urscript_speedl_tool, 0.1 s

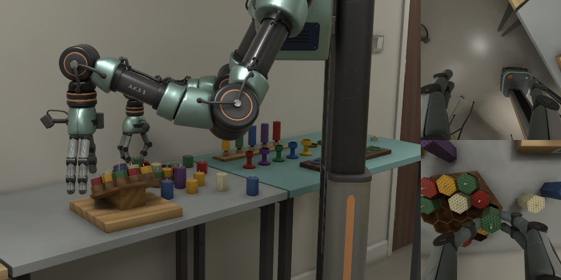R -245 522 2050, 0 100 0, -78 0 -63, 29, tips 0 -23 145, 12 23 146, -12 23 146. L -256 360 1261, 0 100 0, 3 0 100, 126, tips 0 75 145, 12 -74 147, -12 -74 147. Base. Camera 608, 0 22 98, 100 -1 0

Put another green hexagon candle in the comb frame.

speedl(in_tool([0.000, 0.001, 0.057, 0.00, 0.00, 0.00]), a=5) # right
rq_move(228) # right
set_thumb([0.000, 0.000, 0.000]) # right
set_index([0.000, 0.000, 0.000]) # right
set_middle([0.000, 0.000, 0.000]) # right
speedl(in_tool([0.000, 0.000, 0.000, 0.00, 0.00, 0.00]), a=5) # left
rq_move(0) # left
set_thumb([0.000, 0.000, 0.000]) # left
set_index([0.000, 0.000, 0.000]) # left
set_middle([0.000, 0.000, 0.000]) # left
set_base([0.000, 0.000, 0.00])
